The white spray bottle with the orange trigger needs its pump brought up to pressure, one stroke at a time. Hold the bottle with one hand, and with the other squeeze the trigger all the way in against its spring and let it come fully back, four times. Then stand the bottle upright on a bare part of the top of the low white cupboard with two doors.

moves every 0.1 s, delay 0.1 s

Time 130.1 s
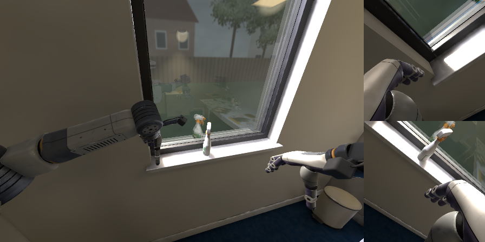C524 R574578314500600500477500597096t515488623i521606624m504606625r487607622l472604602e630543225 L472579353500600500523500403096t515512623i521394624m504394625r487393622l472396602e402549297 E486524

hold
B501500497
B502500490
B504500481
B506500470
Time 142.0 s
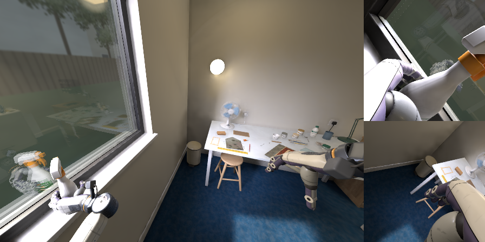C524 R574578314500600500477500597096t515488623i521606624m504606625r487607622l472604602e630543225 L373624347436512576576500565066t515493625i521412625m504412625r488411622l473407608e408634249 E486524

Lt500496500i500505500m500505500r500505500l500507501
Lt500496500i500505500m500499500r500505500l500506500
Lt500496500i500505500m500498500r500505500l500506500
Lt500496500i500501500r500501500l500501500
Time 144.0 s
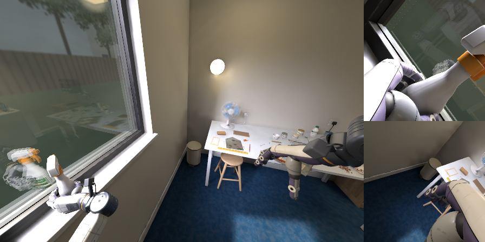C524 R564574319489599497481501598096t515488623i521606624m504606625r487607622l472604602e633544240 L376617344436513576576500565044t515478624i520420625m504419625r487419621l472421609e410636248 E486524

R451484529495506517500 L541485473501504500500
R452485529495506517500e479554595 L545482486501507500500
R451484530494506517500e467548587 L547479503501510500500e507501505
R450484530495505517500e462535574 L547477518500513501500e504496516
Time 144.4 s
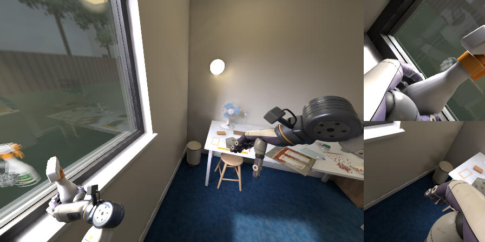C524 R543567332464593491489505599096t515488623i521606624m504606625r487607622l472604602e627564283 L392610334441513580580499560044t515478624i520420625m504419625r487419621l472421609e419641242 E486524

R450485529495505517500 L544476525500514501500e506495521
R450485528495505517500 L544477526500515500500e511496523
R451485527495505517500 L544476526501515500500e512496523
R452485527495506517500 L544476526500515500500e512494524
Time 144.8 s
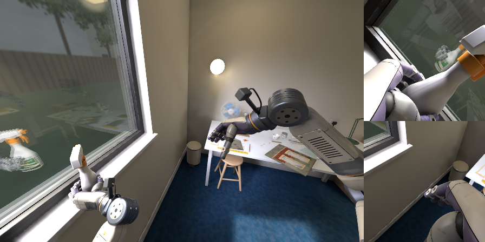C524 R523561344443582488494510599096t515488623i521606624m504606625r487607622l472604602e612572304 L410602343457513589590500544044t515478624i520420625m504419625r487419621l472421609e423639250 E486524

R451485528495506517500 L544475527500515501500e513493524
R451485528495506517500 L544476527500515500500e514492524
R450485528495506517500 L544477527500515500500e514491524
R451485528495506517500 L543477526500515500500e514490524
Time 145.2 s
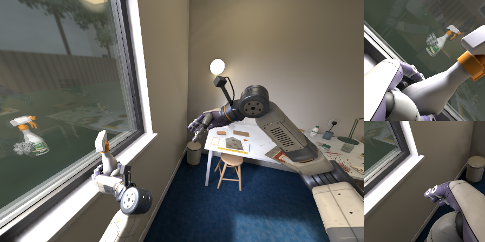C524 R505555354428568487498516599096t515488623i521606624m504606625r487607622l472604602e600575314 L425594353472512595596500528044t515478624i520420625m504419625r487419621l472421609e427637258 E486524

R451485528495506517500 L543476526500515500500e512488525
R454486526495506516500 L540477524500514500500e502483528
R456487524496505515500 L537479523500513500500e499482527
R465490519497504512500 L529484517500510500500e501486520
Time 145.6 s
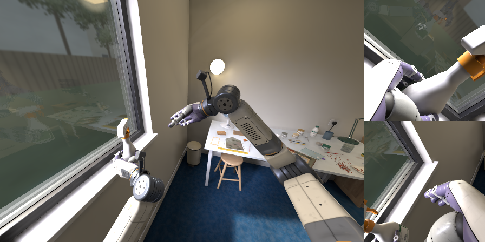C524 R484548366413548489501523597096t515488623i521606624m504606625r487607622l472604602e581578325 L445584364493512599600500507044t515478624i520420625m504419625r487419621l472421609e431630271 E486524

R476493513498503509500 L520489512500507500500
R488495507499503505500 L512493505500504500500
R496498502 L505496501
R500499500500501501500 Lt501467489r501505499l501503500
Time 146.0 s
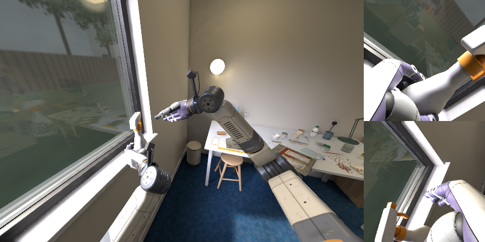C524 R475546371408538492502526597096t515488623i521606624m504606625r487607622l472604602e575578327 L452581368502513599600500498044t515478624i520420625m504419625r487419621l472421609e433627274 E486524

R500500499
hold
hold
hold
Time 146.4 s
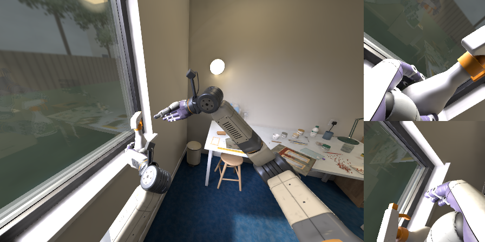C524 R475546371408538492502526597096t515488623i521606624m504606625r487607622l472604602e575579327 L452581368502513599600500498044t515479624i520420625m504419625r487419621l472421609e433627274 E486524

hold
R501499498
L500498499
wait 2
Rm500499500
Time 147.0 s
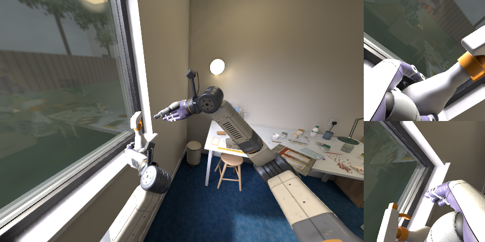C524 R475545371408538492502526597096t515488623i521606624m504606625r487607622l472604602e575579327 L452581368502513599600500498044t515479624i520420625m504419625r487419621l472421609e433627274 E486524

Ri498500500m500485500r500492501l500499501
Ri496500500m500453485r500462496l502480507
Ri495500500m501446465r502438471l505448498
Rm502461454r502449450l507439471
Ri498500500m502484466r503477453l505462452
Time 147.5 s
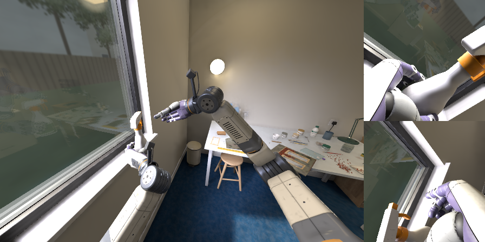C524 R475545371408538492502526597079t515488623i517606624m504559608r487563614l474577609e575579327 L452581368502513599600500498044t515479624i520420625m504419625r487419621l472421609e433627274 E486524

Rl502489465
Rl500501484
Rm500500499r500500498
R498501499500499500500r500500499
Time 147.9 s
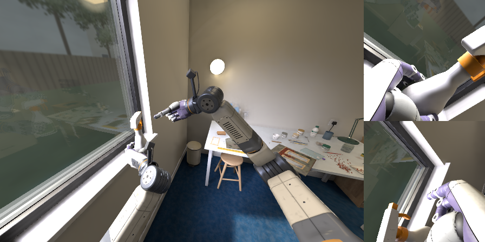C524 R475545371408538492502526597072t515488623i515605624m506543575r490540567l479539562e575579327 L452581368502513599600500498044t515479624i520420625m504419625r487419621l472421609e433627274 E486524

R494502499l500500499
R486505498500498499500
R477509497500498498500 L500499499
R472511497500497498500
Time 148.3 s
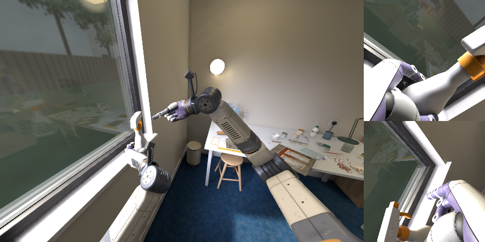C524 R471547371408538490501526596072t515488623i515606624m506543575r490540566l478539560e571579328 L452581368502513599600500498044t515479624i520420625m504419625r487419621l472421609e433627274 E486524

R472511496
R476509497499498499500
R480508497
R482507496
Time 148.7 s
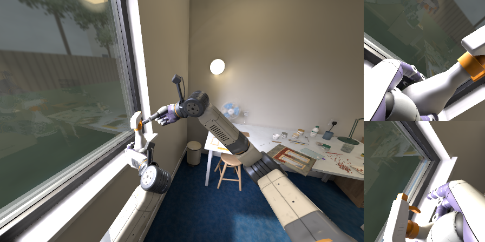C524 R461551370409540487498527596072t515488623i515606624m506543575r490540566l478539560e564580329 L452581368502513599600500498044t515479624i520420625m504419625r487419621l472421609e433627274 E486524

R482508496
R484507496
R486506497
R491504498
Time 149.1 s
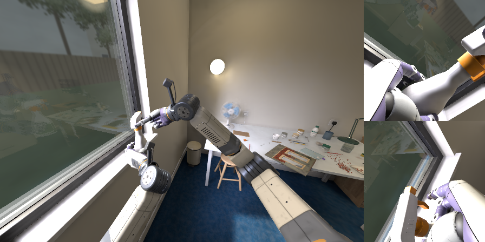C524 R454554369409540487498527596072t515488623i515606624m506543575r490540566l478539560e560581329 L452581368502513599600500498044t515479624i520420625m504419625r487419621l472421609e433627274 E486524

hold
R499500499
hold
hold
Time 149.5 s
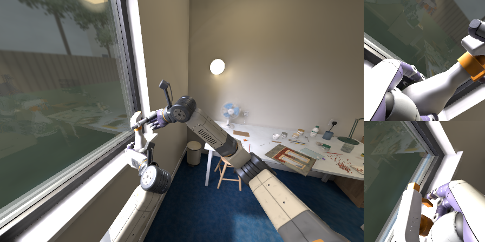C524 R453555369409540487498527596072t515488623i515606624m506543575r490540566l478539560e559581329 L452581368502513599600500498044t515479624i520420625m504419625r487419621l472421609e433627274 E486524

Rt500505501i500496501
R500499498
Rt500507501i500494501
R501499497t500507501i500492501
Rt500506500i500498500
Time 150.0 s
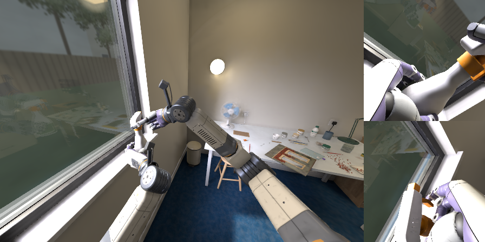C524 R453555368409540487498527596060t515496625i515598625m506543575r490540566l478539560e559581329 L452581368502512599600500498044t515479624i520420625m504419625r487419621l472421609e433627274 E486524

R501499497t500504500
Rt500505501i500490502m500500499r500500499
R500499498t500519501i500475502m500500497r500500497l501500497
R500499498t501534499i501462499
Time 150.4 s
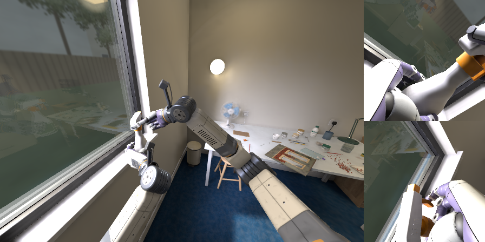C524 R453555368409540487498527596055t515499625i515596626m506544573r490540565l479539559e559581329 L452581368502512599600500498044t514479624i520420625m504419625r487419621l472421609e433628274 E486524

Rt502538498i502462498m500500497r500500497 Li501520497m500508498r501505500l500503500
Rt501538496i504466497m500500497r500500497l501500497
Rt500537495i505468496m500500497r500500497
Rt499536495m500500497r500500497l500500498
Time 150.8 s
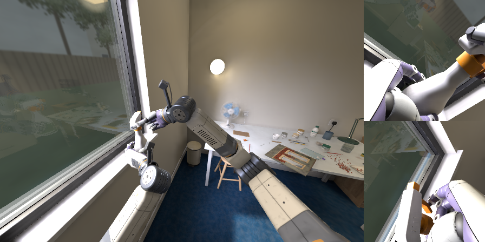C524 R453555367409540486498528596047t517504625i513589626m506544569r491540561l479539555e559581329 L452581368502512599600500498044t515479624i521420625m503419625r488419622l472421609e433627274 E486524

Rt499518500i502483500m500500499r500500499
R501499501t500499500i500499500m500500502r500500502l500500502
R501499502t500497500i500502500r500500502l500500502
R500500502t501497501i500501501
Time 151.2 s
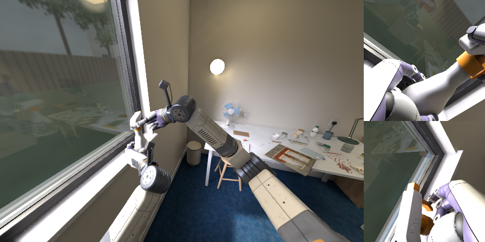C524 R453555368409540487498528596054t516500625i514595625m506543569r491540561l479539556e559581329 L452581368502512599600500498044t515479624i521421625m503419625r488419622l472421609e433627274 E486524

Rt501492500i499504500m500500501r500500501l500500501
R500501500t500490498i500506499m500500503r500500502l500500502
R500501500t499490497i501508498m500500503
Rt499496499i502505499r500500502l500500502
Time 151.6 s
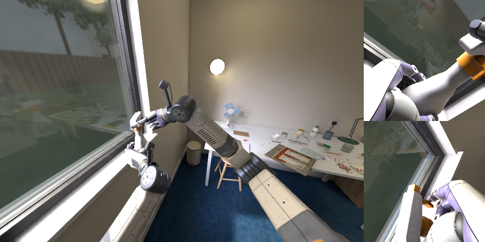C524 R453555368409540487498527596070t516489623i514604624m506543573r491540564l479539558e559581329 L452581368502513599600500498044t515479624i521421625m503419625r488419622l472421609e433628274 E486524

R500500500m500500501
Ri501500500m500500501r499500502
hold
Rt500506501i500494501
Rt500509501i500490501r500501500
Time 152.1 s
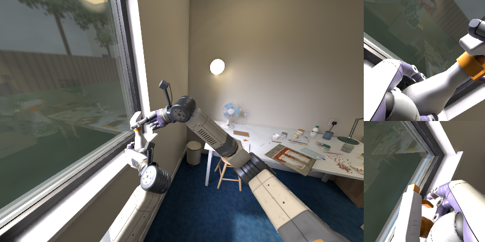C524 R453555369409540487498527596071t515488623i515605624m506543574r490540566l478539559e559581329 L452581368502513599600500498044t515479624i521421625m503419625r488419622l472421609e433627274 E486524

R501499498t500508501i500491501
Rt500506500i500493500 Lt503466488l500502501
R501499497t500505501i500493501
Rt500519502i500479502m500500498r500500498l501500499
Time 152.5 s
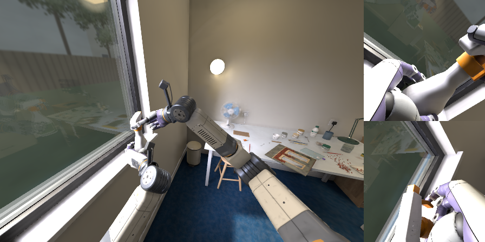C524 R453555368409540487498527596058t515497624i516596625m506543574r490540566l478539559e559581329 L452581368502512599600500498044t515479624i521421625m503419625r488419622l472421609e433627274 E486524

R500499497t501533500i501466499m500500497r500500497l501500497
Rt502539498i502460497m500500497r500500497 Lt503467489l500501500
R500498498m500500497r500500497l501500497
R501498499t500537496i505466495m500500497r500500497
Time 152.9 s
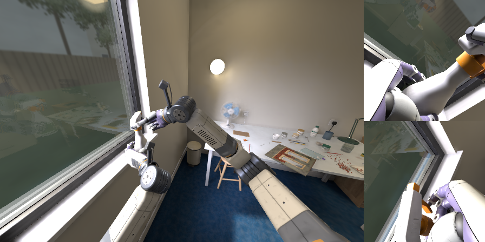C524 R453555368409540487498528596048t517502625i513588626m506544571r490540563l479539557e559581329 L452581368502512599600500498044t515479624i521421625m503419625r488419622l472421609e433627274 E486524

Rm500500497r500500497l500501498
Rt499537496m500500497r500500497l500500498
hold
Rm500500497r500501498l500501498
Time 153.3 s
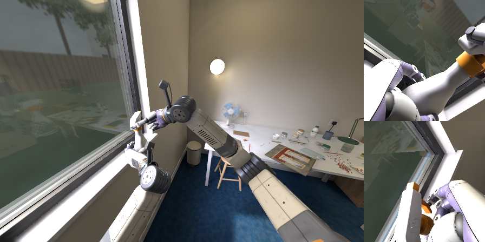C524 R453555367409540486498528596048t517503625i514588626m506544567r490540560l479540554e559581329 L452580368502512599600500498044t515479624i522421625m503419625r488419622l472421609e433627274 E486524

Rt499522499i503479499m500500499l500501499
R500499501t500504500i500496500m500500501r500500501l500500501
Rt500498500i500502500
R500499501t501497501i500502501
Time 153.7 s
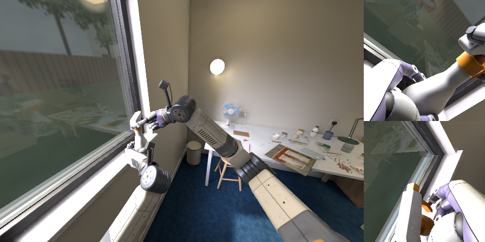C524 R453555368409540487498527596055t515499625i514595625m506544566r490540559l478540553e559581329 L452581368502513599600500498044t515479624i522421625m503419625r488419622l472421609e433627274 E486524

R500500501t502495501i500503501m500500502r500500501l500500501
R500501501t502491498i501508498m500500504r500500502l500500502
R500501501t500491497i501509497m500500505
Rt499494498m500500505r500500502l500500502
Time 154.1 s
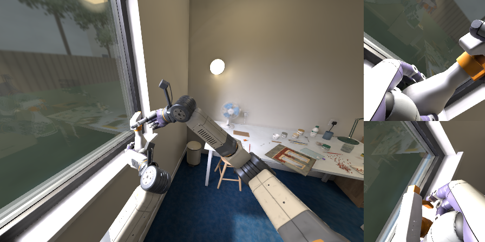C524 R453555369409540487498527596068t516489623i515601625m506543570r490540561l478540555e559581329 L452581368502513599600500498044t515479624i521421625m503419625r488419622l472421609e433628274 E486524

Rt499499500i501505499r500500502
Rm500500502r500500502l500500502
Ri500502499r500500502
Rt500503501i500494501r500500503l501499503
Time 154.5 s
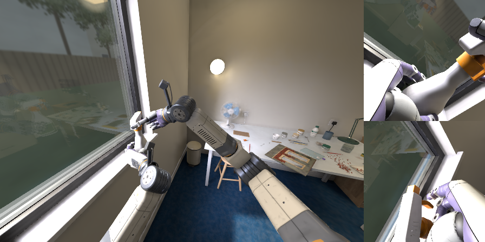C524 R453555369409540487498527596072t515488623i515605624m506543574r490540564l478540557e559581329 L452581368502513599600500498044t515479624i521421625m503419625r488419622l472421609e433627274 E486524

Rt500505502i500489502
R500500498i500490501
Rt500506500i500493500
R501499497i500499500
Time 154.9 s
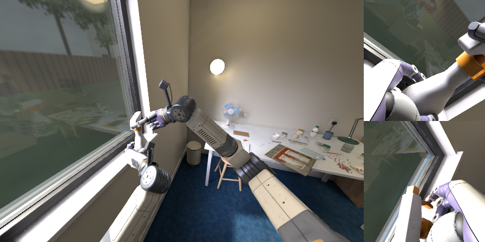C524 R453555369409540487498527596062t515492624i516595625m506543574r490540566l479539560e559581329 L452581368502512599600500498044t515479624i521421625m503419625r488419622l472421609e433627274 E486524

R501499497t500511502i500488501m500500499r500500499l500501499e504498500 Lt504467489i499520496m501508498r500505499l501501500
Rt500523503i501473501m500500497r500500497l500500498
R500499497t501537501i502459497l501500497
Rm500500497r500500497l501500497
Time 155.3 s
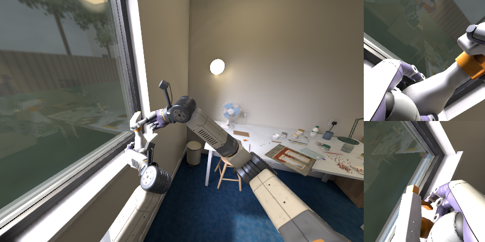C524 R453555368409540487498528596051t517500626i514588626m506544571r490540563l479539558e559581329 L452581368502512599600500498044t515479624i521421625m504419625r487419622l473421609e433627274 E486524

Rt499536498i504466495m500500497r500500497
Rm500500497r500500497l500500498
Rm500500497r500500497l500500498
R501498499t497534498m500500497r500500497l500501498
hold
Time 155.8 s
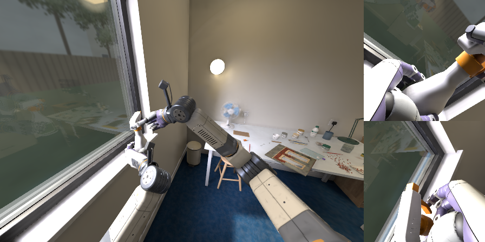C524 R453555367409540486498528596049t517502626i514587626m506544568r491540560l479539555e559581329 L452581368502512599600500498044t515479624i521421625m504419625r487419621l473421609e433627274 E486524

Rt498521500i502479498l500500499
R501499501t500503500i500496500m500500501r500500501l500499501 L500499499500500500500
R500499502t501498500i500501500
R500500502t501497501i500502501
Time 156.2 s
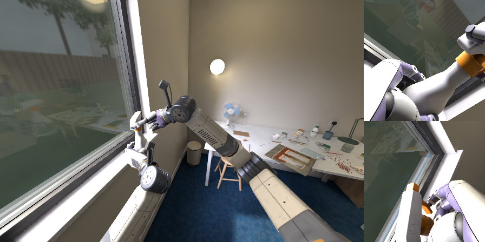C524 R453555367409540487498528596051t516500625i513589626m506544566r491540558l479539553e559581330 L452581368502512599600500498044t515479624i521421625m504419625r487419621l473421609e433627274 E486524

R500501501t502495500i500505501m500500502r500500502l500500501 L500499499
Rt502494499i501508499m500500504l500500503
R500501500500500500500t500493498i501510497m500500505r500500502
R500500500t499495498i501506498m500500505r500500502l500501503
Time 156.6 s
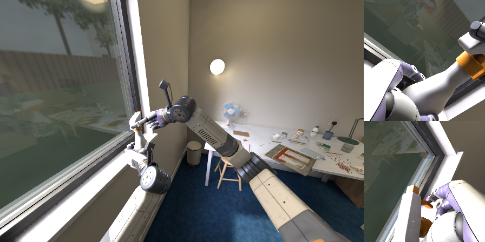C524 R453555368409540487498527596067t517491624i514602625m506543570r491540561l478539556e559581329 L452581368502512599600500498044t515479624i521421625m504419625r487420621l473421609e433628274 E486524

Rl500500502
Rt499500500i500502499r499500502
Rt499500500r499500502l501500501
Rt499502501i500499500r500501503l501500501
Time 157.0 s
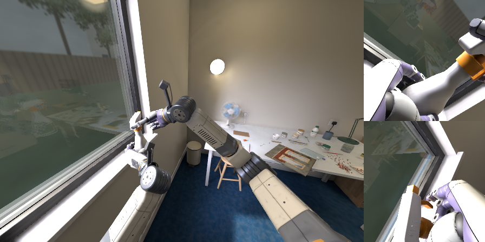C524 R453555369409540487498527596070t516488623i515602625m506543574r490540563l478539559e559581329 L452581368502512599600500498044t515479624i521421625m504419625r487420621l473421609e433628274 E486524

Rt500510501i500496500
Rt500509501i500497500
R500499498t500507501i500504499
R500499497t499508502i500497501
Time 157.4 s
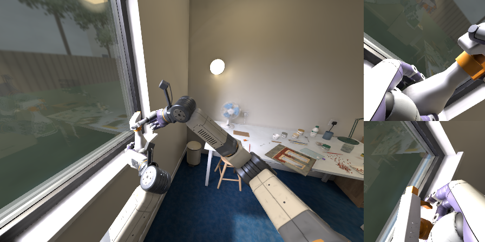C524 R453555369409540487498527596060t516495624i515597626m506543574r491541566l479539559e559581329 L452581368502512599600500498044t515479624i521421625m504419625r487420621l473421609e433628274 E486524

Rt500522503i501480503m500500497r500500497l500500498
R501499497t501533500i502464501 Lm501508498l499501500
Rt501536499i502463500m500500497r499500497l501500497
R501499498t500535498m500500497r499500497
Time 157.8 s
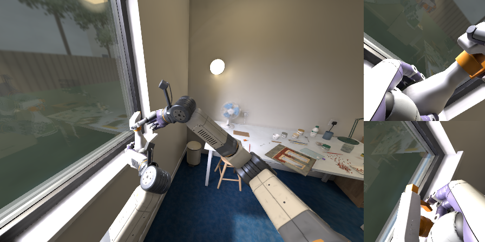C524 R453555367409540487498527596049t517502626i514588628m506543571r490540563l479539557e559581329 L452581368502512599600500498044t516479624i521421625m504419625r487420621l472421609e433628274 E486524

Rt499535497i503471498m500500497r500500497l501500498
Rt498535497m500500497r500500497l500500498
Rm500500497r500501497l500500498
hold
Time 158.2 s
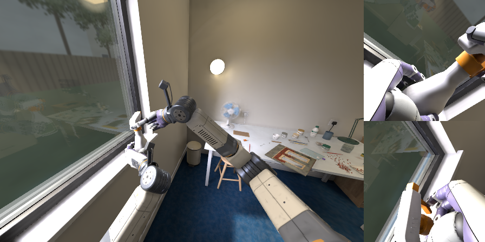C524 R453555367409540486498528596047t517503626i514587628m506544567r490540560l479539555e559581329 L452581368502512599600500498044t515479624i521421625m504419625r487420621l472421609e433628274 E486524

Rm500500497r500501497l500501498
Rt499524499i502479499m500500498r500500499
Rt500507500i501494500m500500501l500500501
R500499501t500499500i500501500r500500502
R500500501t500497500i500501500r500500501
